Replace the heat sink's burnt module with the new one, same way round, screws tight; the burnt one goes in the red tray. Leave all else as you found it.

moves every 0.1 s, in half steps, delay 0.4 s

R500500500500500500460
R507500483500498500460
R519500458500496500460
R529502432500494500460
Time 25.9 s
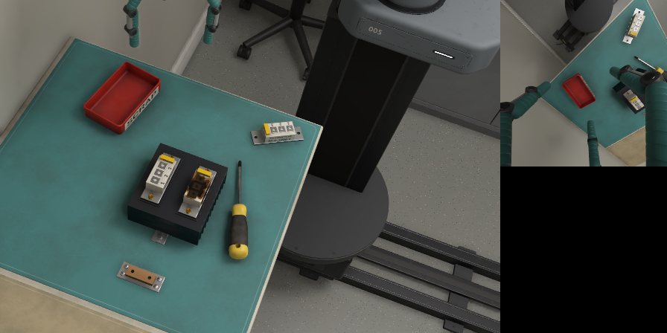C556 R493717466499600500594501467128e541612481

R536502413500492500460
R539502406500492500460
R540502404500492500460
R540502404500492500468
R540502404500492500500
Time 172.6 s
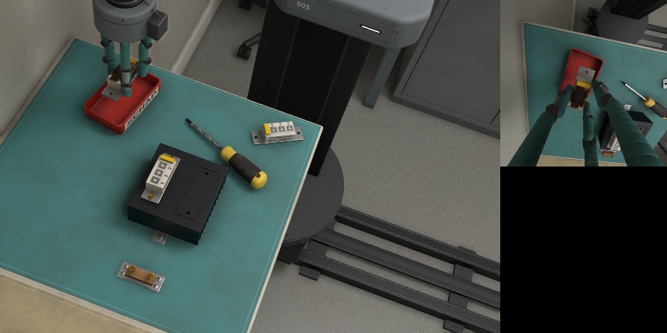C556 R475744458501600500583500555047e498621477

hold
R501518503500504500500
R503538503500508500500
R501546503500508500500
R499542502500506500500
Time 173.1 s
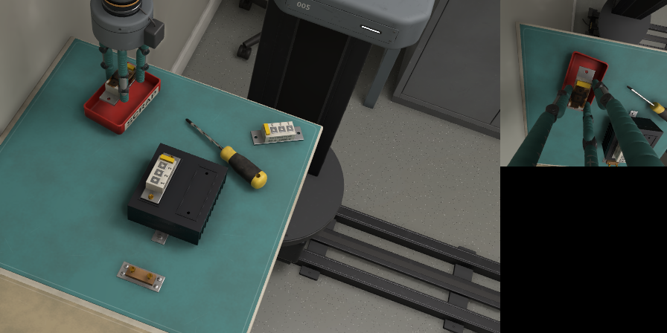C556 R475748459500600501584500555047e496622476

R502532501
R502522501
R500510500
R500502500
hold
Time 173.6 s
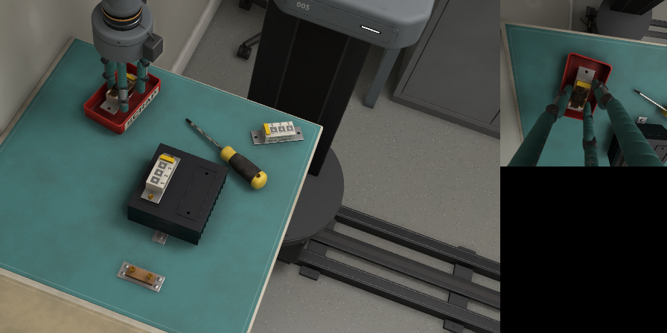C556 R475758459501600501587499550047e490629471

hold
R500500500500500500510
R500500500500500500508
hold
hold
R500488500
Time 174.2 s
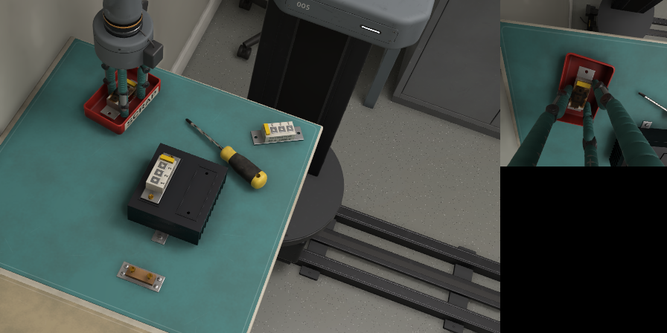C556 R475760459500600500586500550048e489630470

R500466500
R502442501
R506422500500498500500
R518422498500496500500
R534436494500494500500
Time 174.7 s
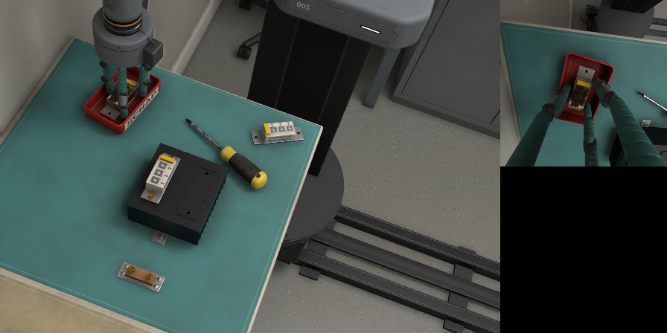C556 R475757459500600500587500550055e491628472

R557456490501494498500
R582476487501494498500
R598492485501492498500e554484504
R603498483500492500500e549490506
R606500486501492498500e548494504
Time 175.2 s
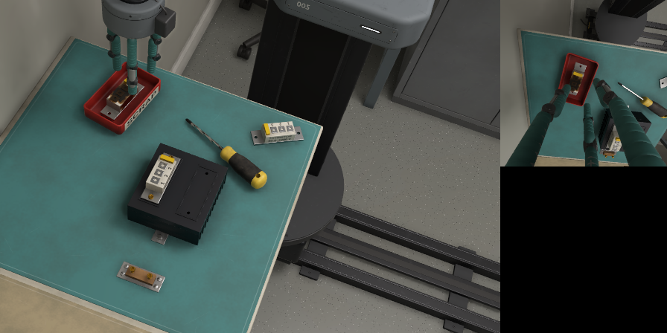C556 R482739458500600500585500553055e506616480

R607500484501492498500e547496501
R608500482501492498500e544500502
R607500484499492497500e544502498
R606502486500494496500e542504491
R606504481500494496500
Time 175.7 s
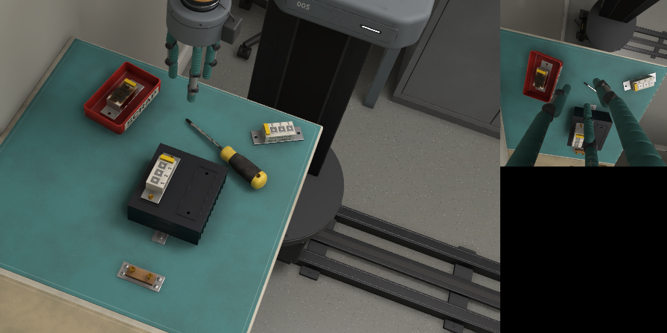C556 R511737454499600500580501559055e521612481

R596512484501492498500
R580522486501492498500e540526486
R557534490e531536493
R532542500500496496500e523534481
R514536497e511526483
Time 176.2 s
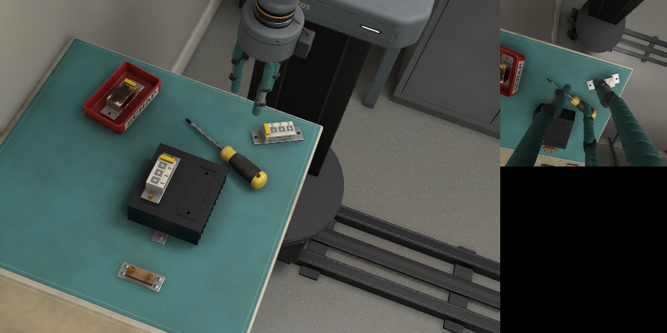C556 R539738449498600500576501565055e534613476

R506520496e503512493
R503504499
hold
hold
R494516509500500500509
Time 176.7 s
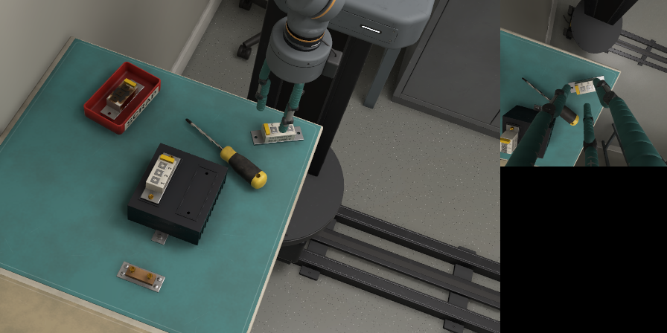C556 R547747448499600501574500567055e540620473

R492534516
R494546515
R496552509
R499546504
R501500498
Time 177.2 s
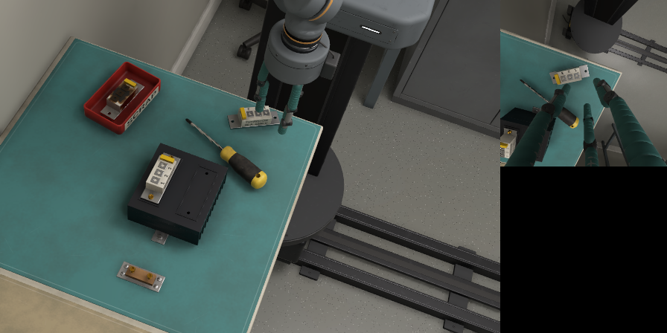C556 R547750450500600500574500567063e540622471

hold
hold
hold
hold
R499486502500492500500
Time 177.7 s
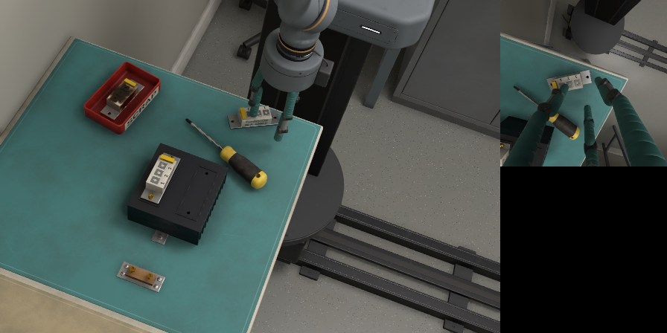C556 R546755451500600500574500567064e541626468

R499472502500480500500
R497472501500454500500e492482525
R496478500501426498500e490490520
R494484504501414498500e491492522
R489488506500412500500e493494519
R487494512500412500500e492496514
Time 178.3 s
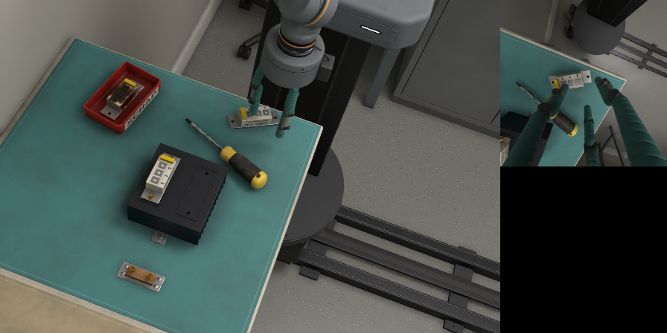C556 R546751451500600500565500576064e540622472

R485498511500412500500e492498516
R485500511500412500500e493502512
R484500513500412500500e492500510
R485500511502412501500e493498512
R483500511502412501500e492500514
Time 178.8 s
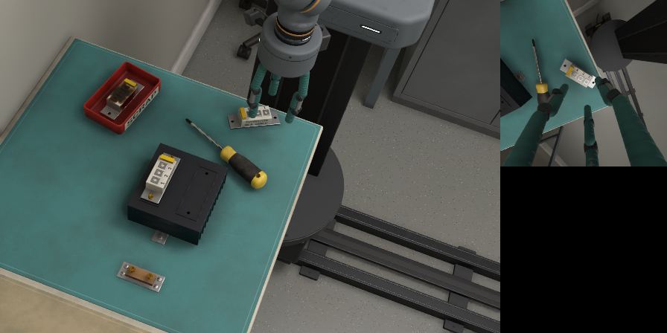C556 R543748453500600500490500599064e538621477

R485500511501412498500e489498506
R487500512501418498500
R491502507500450500500
hold
R500500500
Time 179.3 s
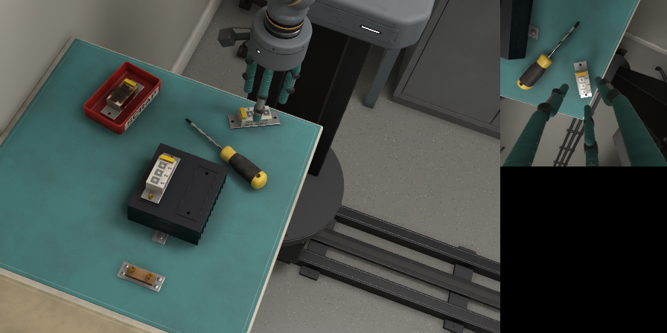C556 R539748456500600500419500559064e535620480

R500498500500500500500
hold
hold
R501518498
R501534498
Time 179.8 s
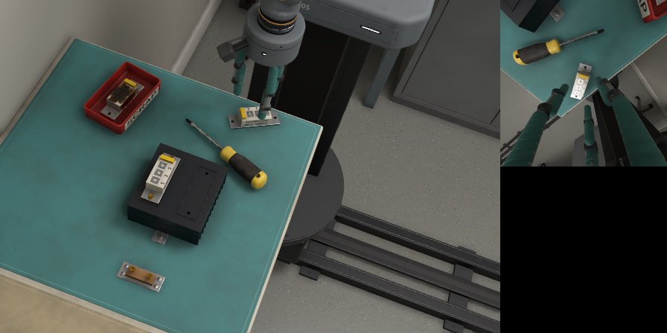C556 R537748457500600500405500532064e534620479

R501544498500498500500
R500546500e506540474
R500540500e504536489
R499528502
R500516500
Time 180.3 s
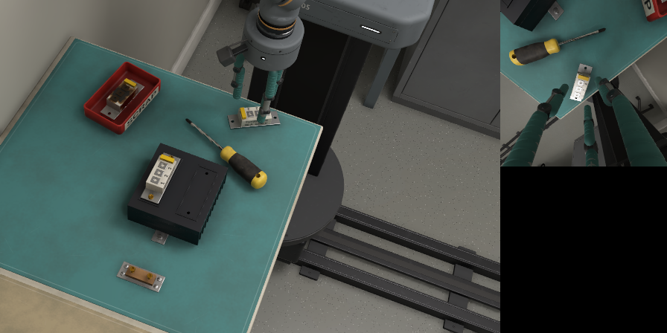C556 R537753457500600500405500531064e535624473

hold
hold
hold
R500500500500500500475
hold
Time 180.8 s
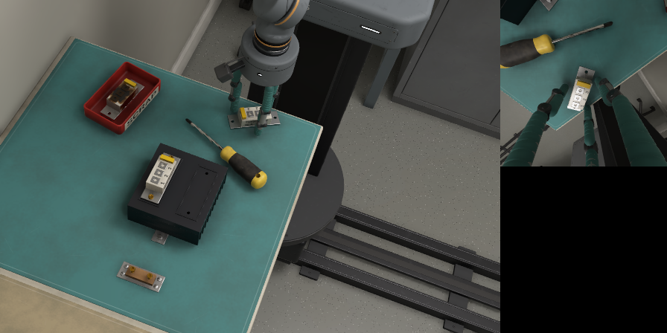C556 R537761457500600500405500530064e536630471

R500500500
hold
hold
hold
hold
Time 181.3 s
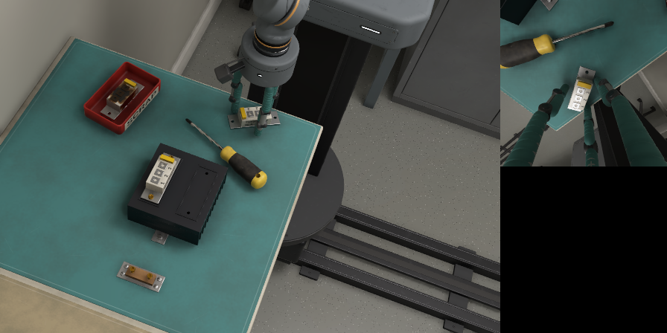C556 R537761457500600500405500530056e536630471

hold
R500496500
R500480500
R500458500
R500432500
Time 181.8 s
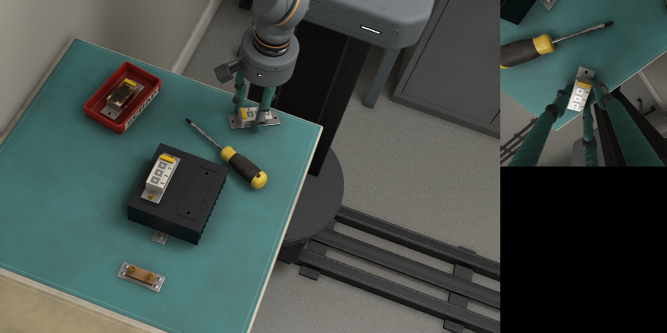C556 R537761457500600500405500531047e536630471

R499416497500504500500
R497420492502524501500
R493436484502548501500
R483460466500560500500
R475480447500564500500
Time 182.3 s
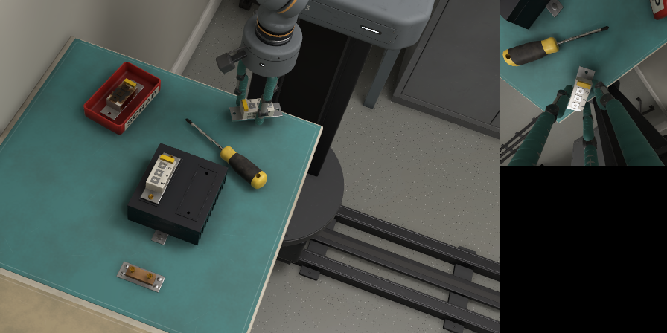C556 R537750457500600499405500531047e534620481

R471494437500566500500e486516469
R470500434499566502500e489522468
R471500437499566502500
R471498437499568502500
R470500434499568502500
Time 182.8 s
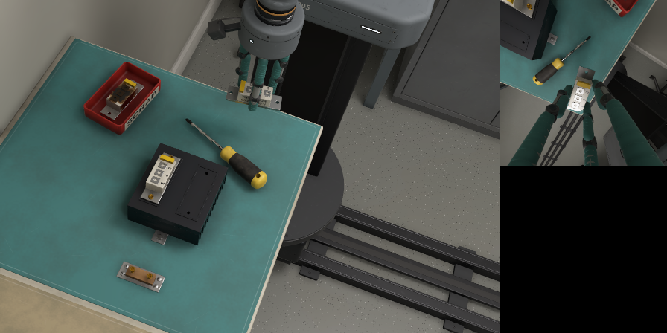C556 R533737448501600500431500572047e531618483

R471500433497568501500
R470500434497568503500
R469498436499566504500
R470500434499566502500
R470500434497568501500
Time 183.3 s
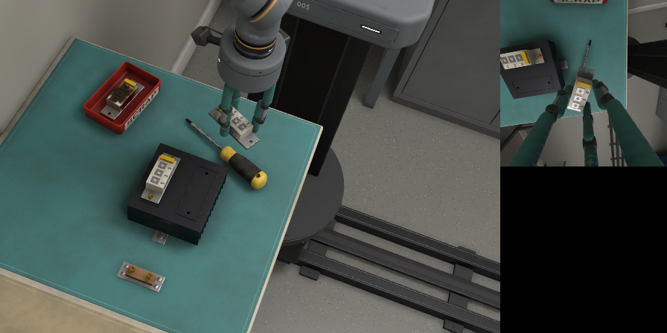C556 R525738430501600501489499599047e526624471

R471500437497566501500
R473504442499560502500e487530463
R481518456499546502500
R489534474497530501500
R495538490497516501500
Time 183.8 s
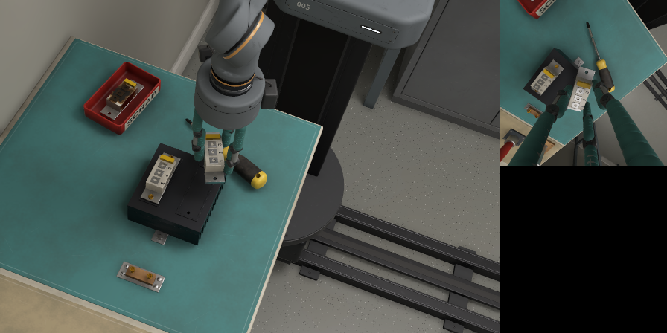C556 R517738412500600501551499586047e522630458

R498534499
R499520502
hold
R502498501
hold
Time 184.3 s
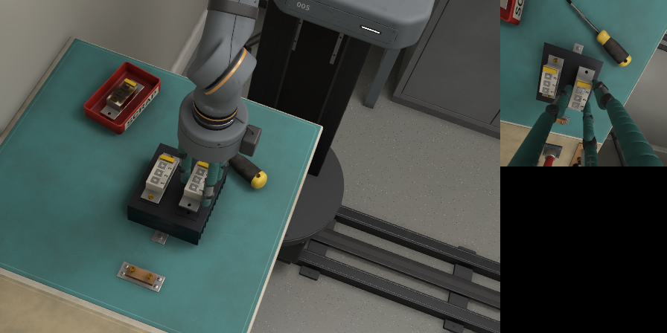C556 R513745404500600501576500565047e520638451

hold
hold
R503502499494498493500
R504504495489498489500
R499504497488500491500
R498504499491500494500
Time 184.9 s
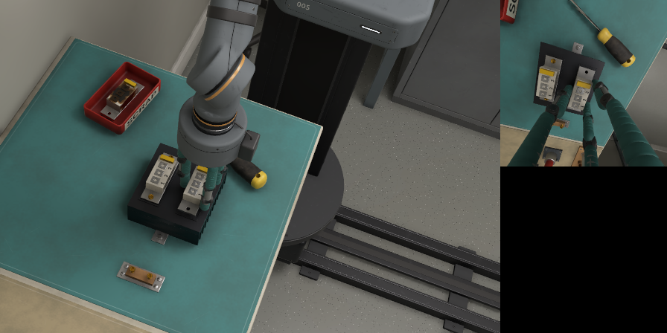C556 R513746404500600500576500565047e520638451

R500504500497500497500
R500504500
R499504504
R497504507498500499490
R496504511
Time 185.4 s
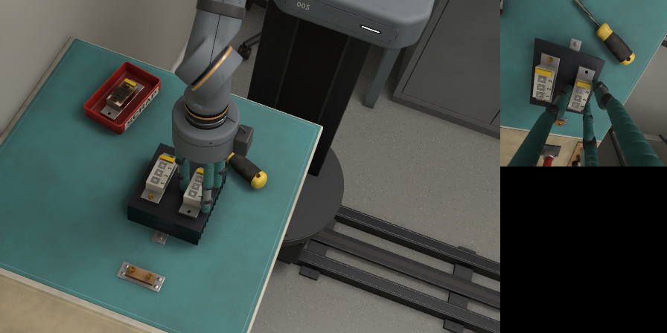C556 R513748404506600493575500566047e517638454

R494504510
hold
hold
hold
hold
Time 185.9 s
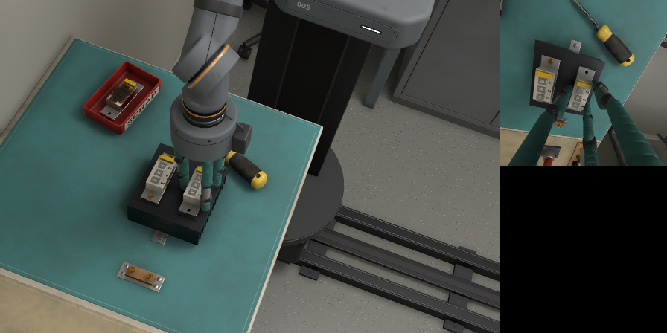C556 R513748404507599493575500566047e517638455

R498506506505500504500
R499508502510500508500
R499508502511500511500
R499506502507500509500
R500504500
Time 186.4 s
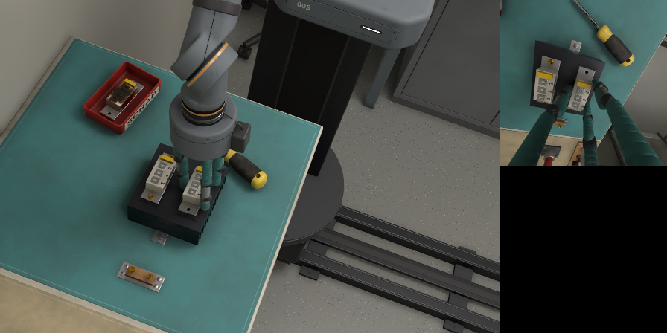C556 R513748404506600494575499566047e517638454

R501502498502502501500
hold
R499504497
hold
hold
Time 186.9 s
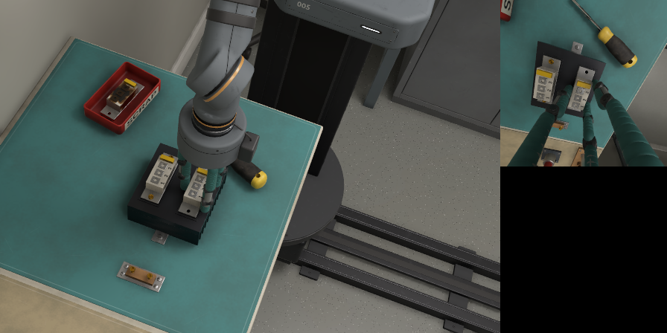C556 R513749404500600499576501565047e520639451

R500506500503500499510
hold
hold
hold
R500500500
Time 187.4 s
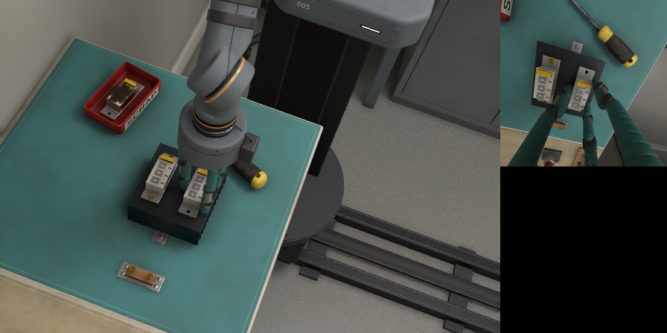C556 R513749404500600499576500565048e520639450

R500480500
R499456497
R494450493
R487460484
R472476461500502500500
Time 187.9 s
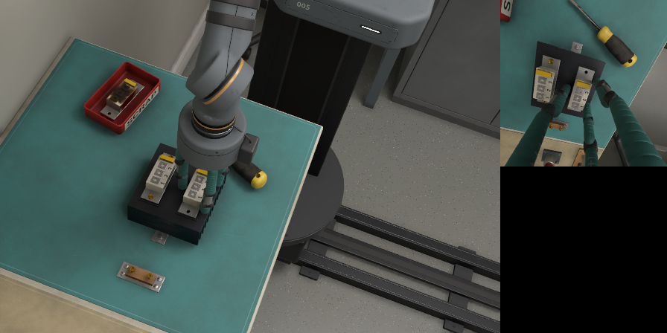C556 R513747404500600500576500565057e520638450

R456490442500504500500
R446498429502504501500
R442500424499504502500e474548440
R443502422499506502500
R441504425499506502500
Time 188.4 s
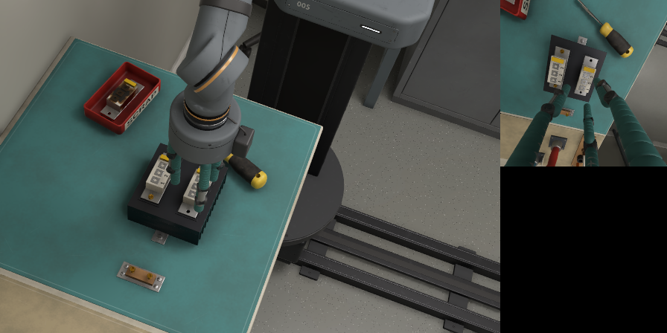C556 R507738396501600500577500564057e517637447

R448510430497504501500
R454520441497504501500
R467534459
R480546475499502502500
R490548487
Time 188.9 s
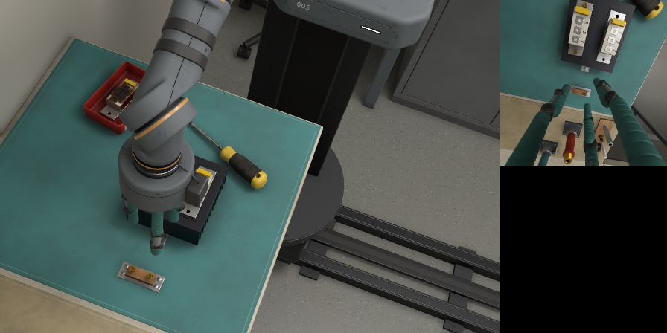C556 R492739376501600501580499560057e511651429

R496542494
R498524499
hold
R500500500
hold
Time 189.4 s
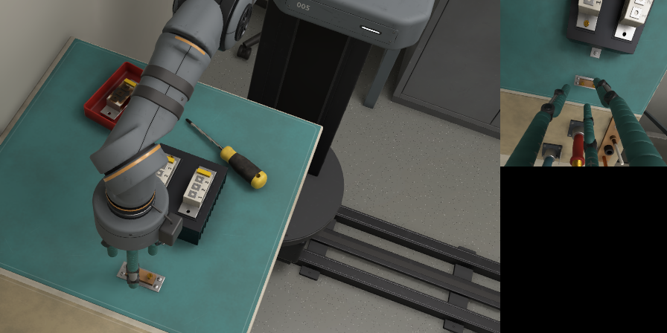C556 R487750369500600501581499559057e509663421

R501502498500502500464
R500508500
R500518500
R500526500
R499530497
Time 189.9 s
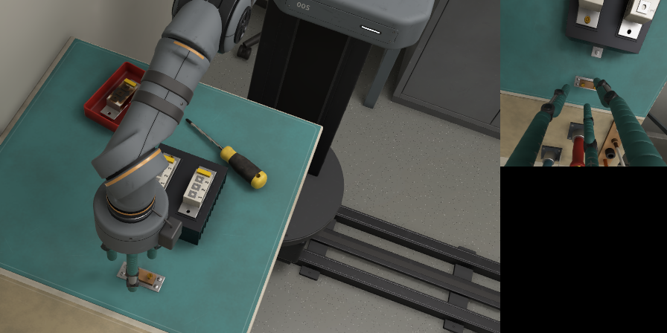C556 R487751369500600501581500559056e509663422

R499526497
R500520500
R500510500
hold
hold
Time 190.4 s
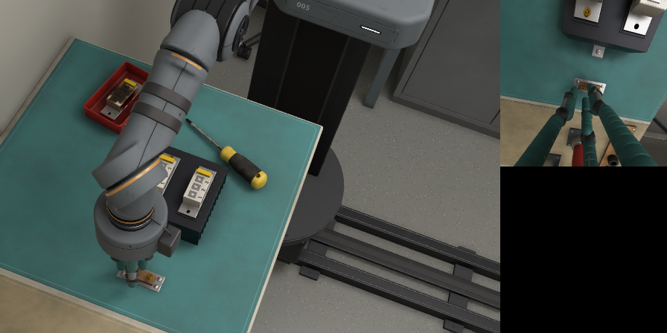C556 R487757369500600501581499558021e508667421

R500500500500500500488
hold
hold
hold
R500500500500500500495
hold
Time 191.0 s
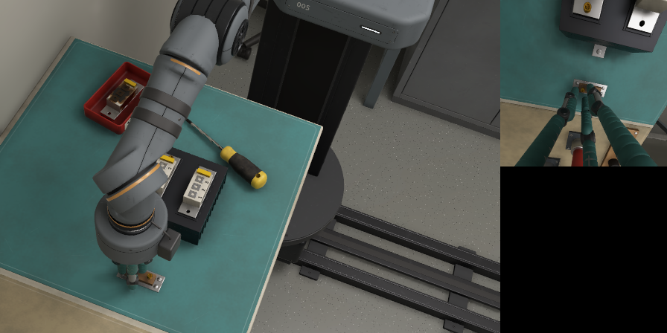C556 R487759369500600501581500558018e508668421

R500498500
R500484500500500500504
R500464500
R500440500500504500500
R501424503500510500500e504460512
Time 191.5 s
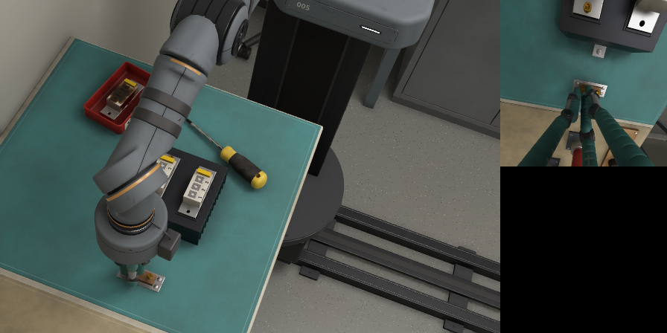C556 R487759369500600501581500558011e508668421

R507422509500516500500e505456519
R516432519500520500500
R529450535502520501500
R541466548503522499500
R553482562501524498500
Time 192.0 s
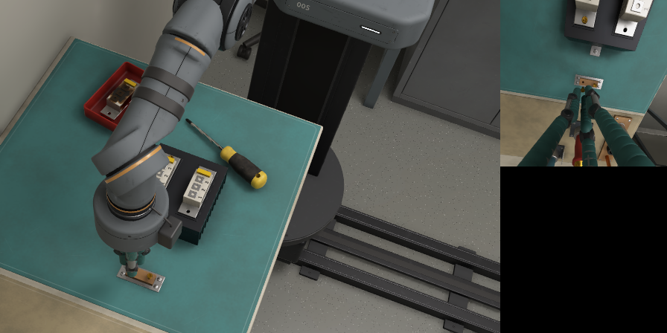C556 R487744369500600500584500554012e509658424

R558496570501526498500
R557506568501526498500
R549514556501522498500
R533530537503516499500
R516542519503510499500e503516503
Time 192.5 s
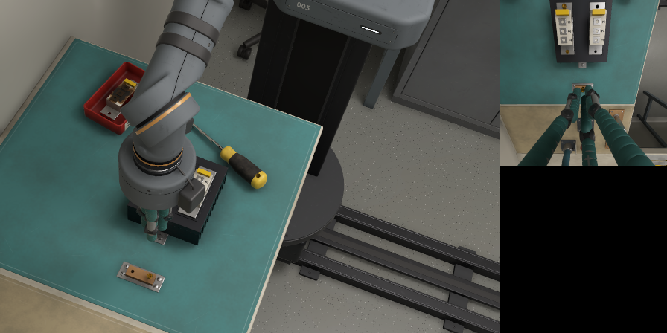C556 R498734382499600500594501535012e514642438

R506544507e498526499
R502534501
R500518500
R500506500
hold
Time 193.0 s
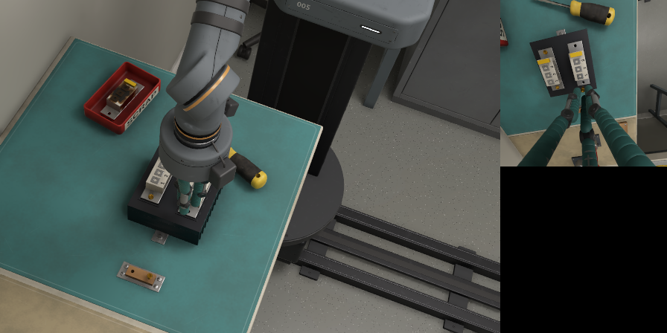C556 R507741393500600501598500519012e517642444

hold
R498502499
R498504499
R501508498
R501510498
R500512500
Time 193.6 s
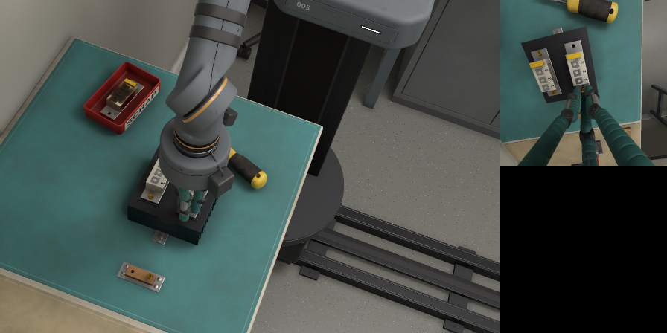C556 R507745393500600500598500519012e517643443

R500514500
R499510502500502500500
hold
hold
R499504502
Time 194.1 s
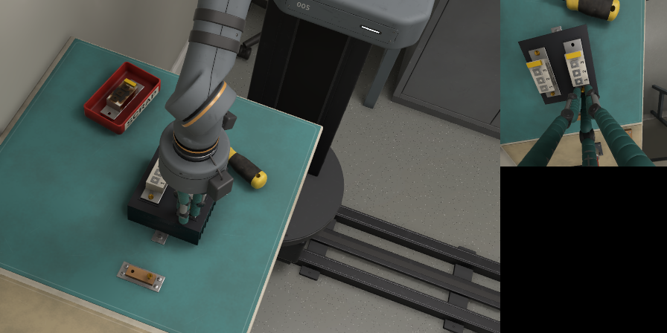C556 R507747393500600500598500520012e517644442

R499496502
R501496503
hold
R502506501
R500512500
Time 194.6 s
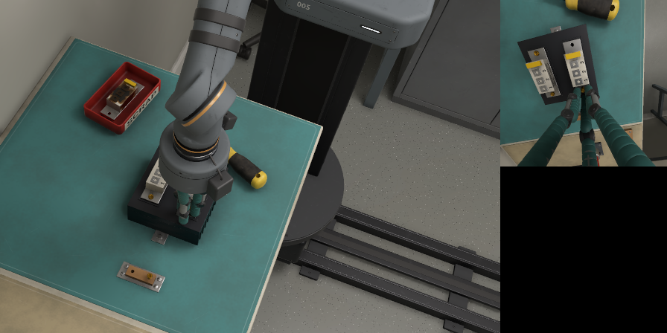C556 R507747393500600500598500519011e517644443

R500510500
R500504500
hold
hold
R500502500500500500518
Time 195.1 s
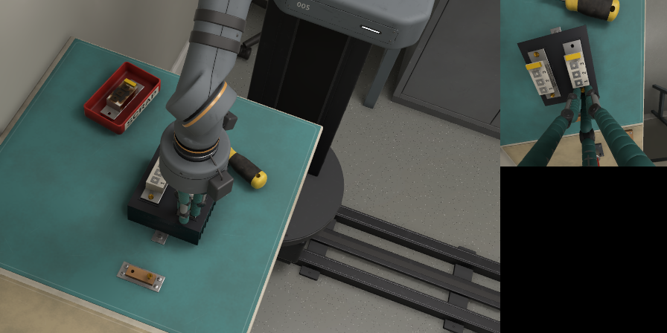C556 R507748393500600500598500519012e517645442

hold
hold
hold
hold
hold
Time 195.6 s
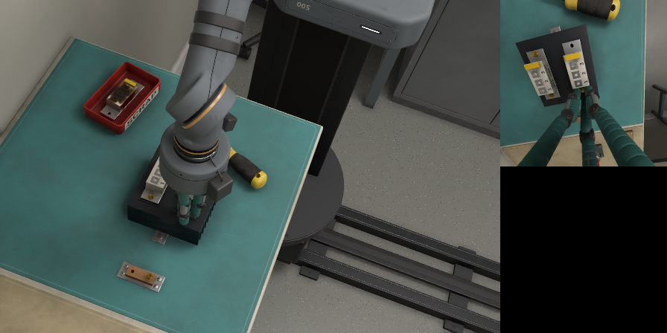C556 R507748393500600500598500519014e517645442

R500496500
R501482498
R500466496
R500458496
R497466497
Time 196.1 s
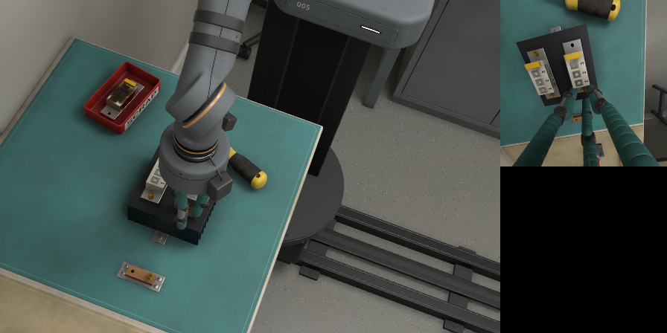C556 R507748393500600500598500519028e517644443

R499484497
hold
R500500500
hold
R495496491500500500492
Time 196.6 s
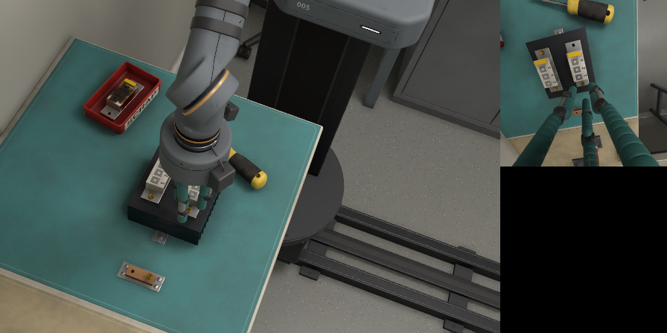C556 R507740392500600500598500519030e517640444

R487490478
R484490470500518500500
R481496471500552500500
R480500473499576502500
R482500474499586502500
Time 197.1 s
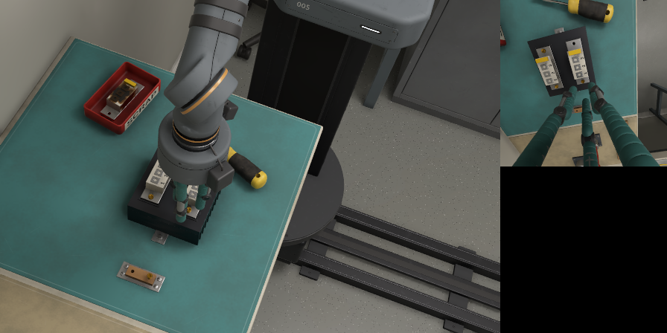C556 R506738390500600500598500519024e517641442

R485500473500586500500e491524479
R485500473500586500500
R482502474499586502500
R484504474499586502500
R484506474499584502500
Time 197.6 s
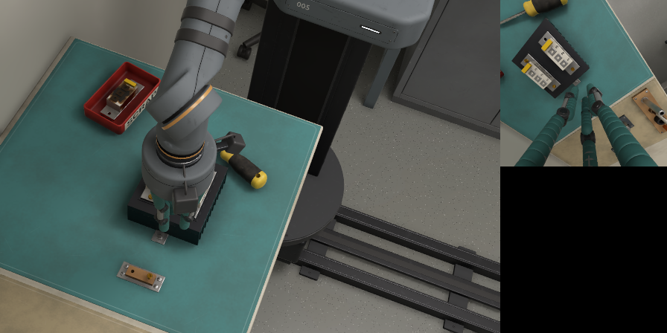C556 R501738382501600500588500453022e514646436

R484510474499586502500
R486514475499586502500
R487518478499586502500e495532481
R489522483499586502500e495530485
R490524487499584502500e495526490
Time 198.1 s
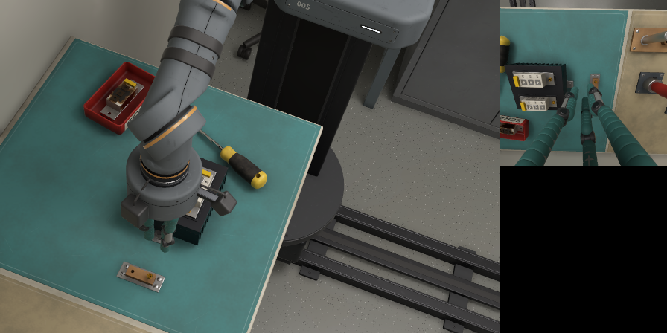C556 R496739375501600500526500403022e513651429

R494526489499586502500e498526495
R497530492499586502500
R498534495499570502500
R499536497498544499500
R500530500498524499500
